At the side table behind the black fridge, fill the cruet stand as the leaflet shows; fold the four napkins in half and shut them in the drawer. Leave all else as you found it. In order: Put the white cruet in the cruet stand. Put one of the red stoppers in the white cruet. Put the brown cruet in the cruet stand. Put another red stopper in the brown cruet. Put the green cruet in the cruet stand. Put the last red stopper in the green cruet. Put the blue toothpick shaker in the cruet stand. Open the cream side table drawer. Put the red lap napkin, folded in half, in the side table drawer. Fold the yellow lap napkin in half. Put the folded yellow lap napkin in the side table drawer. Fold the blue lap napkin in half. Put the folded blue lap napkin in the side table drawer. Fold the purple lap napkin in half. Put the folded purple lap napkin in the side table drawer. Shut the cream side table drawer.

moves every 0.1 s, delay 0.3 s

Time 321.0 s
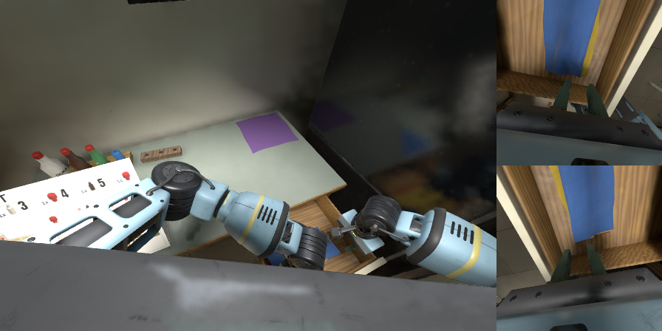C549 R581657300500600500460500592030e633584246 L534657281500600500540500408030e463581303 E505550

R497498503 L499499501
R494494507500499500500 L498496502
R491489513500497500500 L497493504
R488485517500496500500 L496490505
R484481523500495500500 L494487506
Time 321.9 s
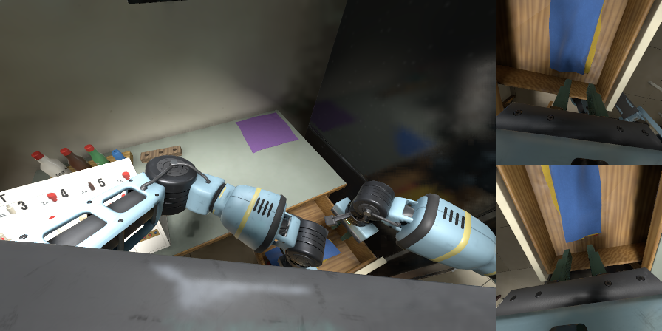C549 R574649309500600500453500588030e628586257 L531652283500600500540500408030e459577306 E505550

R495486528505487497500 L492485507
R497488528505486496500 L492485507
R499489529505486495500 L491486507500501500505
R499489529505486496500 L491487507
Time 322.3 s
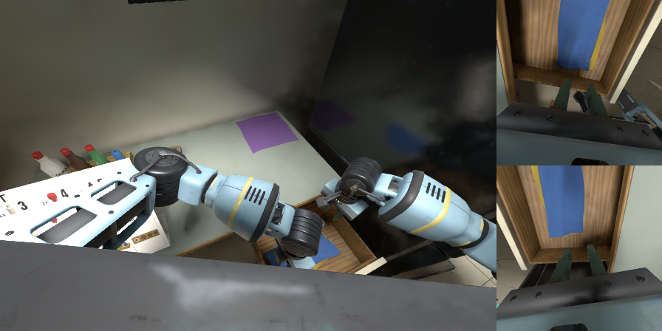C549 R569642322503600504440498580030e622584266 L528645286500600500540500408030e455574309 E505550

R498488529505486496500 L490486507500500500504e490488506
R498488529505487496500e493489516 L490487506
R498488529505486496500 L489487506500500500503
R498488530505486496500 L489487506
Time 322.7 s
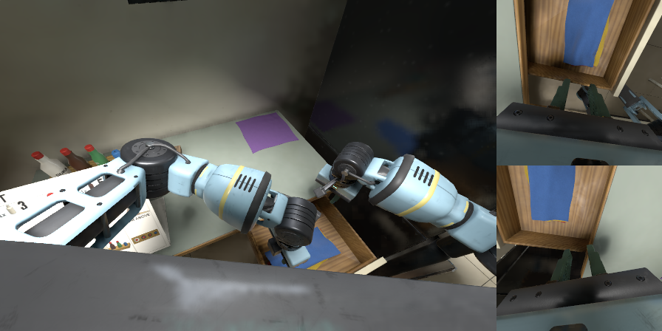C549 R568637334507599513424497565030e618582273 L524639289500600500539500408039e450569311 E505550

R498488529505487496500 L489487507500500500503
R498489525505488496500 L490489506
R499491520504490497500 L492491505
R499494515503493498500 L494494503
